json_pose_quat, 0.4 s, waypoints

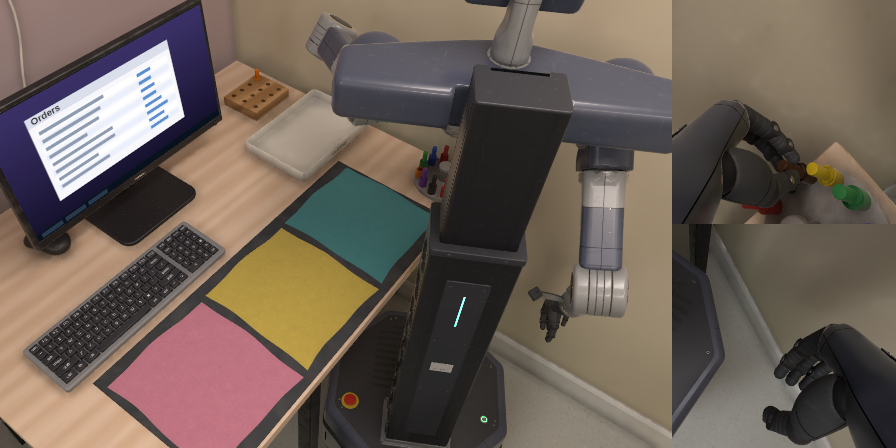R 62 -290 503, -30 1 -95, 95 0 -30, 30, tips 15 24 125, 21 69 125, 4 69 125, -12 70 122, -28 72 109. L 358 -37 788, 5 -1 -100, -78 63 -5, 3, tips 15 -38 124, 23 -55 125, 5 -56 126, -10 -43 56, -22 -42 51. Base. Camera -862 182 1843, 66 6 -74, 13 -99 4
{"right": {"position": [0.062, -0.290, 0.503], "rotation": [0.108, -0.698, -0.700, 0.104], "gripper": 0.030, "thumb": [0.015, 0.024, 0.125], "index": [0.021, 0.069, 0.125], "middle": [0.004, 0.069, 0.125], "ring": [-0.012, 0.070, 0.122], "little": [-0.028, 0.072, 0.109]}, "left": {"position": [0.358, -0.037, 0.788], "rotation": [0.021, -0.430, 0.903, -0.016], "gripper": 0.003, "thumb": [0.015, -0.038, 0.124], "index": [0.023, -0.055, 0.125], "middle": [0.005, -0.056, 0.126], "ring": [-0.010, -0.043, 0.056], "little": [-0.022, -0.042, 0.051]}, "base": [0.000, 0.000, 0.000]}

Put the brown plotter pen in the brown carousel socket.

{"right": {"middle": [0.004, 0.069, 0.126], "ring": [-0.012, 0.071, 0.122], "little": [-0.027, 0.073, 0.109]}, "left": {"position": [0.358, -0.038, 0.784], "gripper": 0.000, "thumb": [0.014, -0.048, 0.121], "index": [0.022, -0.051, 0.123], "middle": [0.005, -0.049, 0.123], "little": [-0.021, -0.041, 0.052]}}
